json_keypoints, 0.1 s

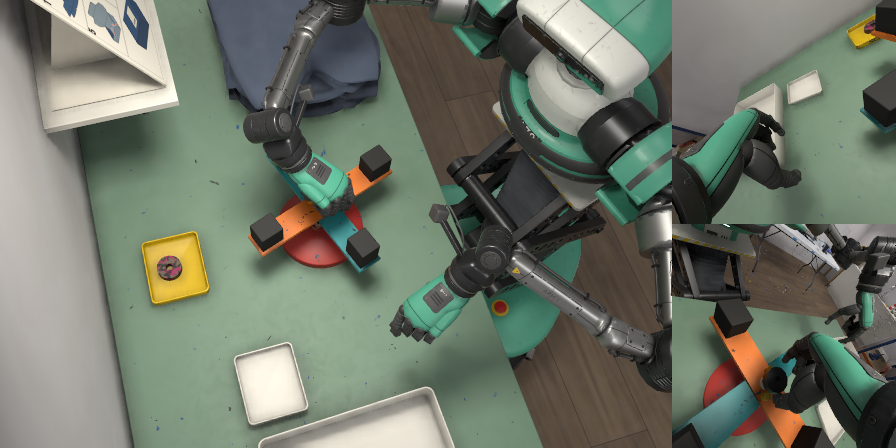R 514 -96 157, 0 0 -100, -53 85 0, 32, tips 7 14 124, 15 78 125, 6 44 74, -10 40 65, -22 39 60. L 507 173 155, 0 0 -100, -100 -7 0, 40, tips 15 -9 125, 15 -84 126, 7 -43 74, -10 -40 66, -21 -39 60. Camera 879 400 1369, -26 -33 -91, -84 54 5
{"right": {"points": [513.9, -96.0, 276.8, 527.9, -117.6, 156.7, 500.2, -73.8, 156.8], "thumb": [7.4, 13.8, 123.8], "index": [15.0, 77.6, 125.2], "middle": [6.2, 43.6, 74.3], "ring": [-9.7, 39.7, 65.5], "little": [-21.5, 38.6, 59.9]}, "left": {"points": [507.5, 173.3, 274.9, 477.2, 170.8, 154.9, 537.2, 174.7, 154.8], "thumb": [15.1, -8.8, 124.6], "index": [15.0, -84.4, 125.5], "middle": [6.5, -43.5, 73.7], "ring": [-10.3, -39.9, 65.9], "little": [-21.4, -39.0, 59.6]}}

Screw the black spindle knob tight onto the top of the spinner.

{"right": {"points": [513.8, -108.9, 278.8, 526.5, -128.2, 158.8, 501.2, -89.2, 158.9], "thumb": [15.1, 16.3, 124.4], "index": [15.0, 72.7, 125.2], "middle": [6.2, 44.0, 74.2], "ring": [-9.7, 39.8, 65.1], "little": [-21.3, 38.6, 59.9]}, "left": {"points": [506.7, 172.5, 275.4, 476.5, 170.0, 155.5, 536.5, 173.9, 155.4], "thumb": [15.0, -8.9, 124.6], "index": [14.6, -85.0, 125.5], "middle": [6.5, -44.3, 73.0], "ring": [-10.4, -39.9, 66.1], "little": [-21.3, -39.0, 59.9]}}
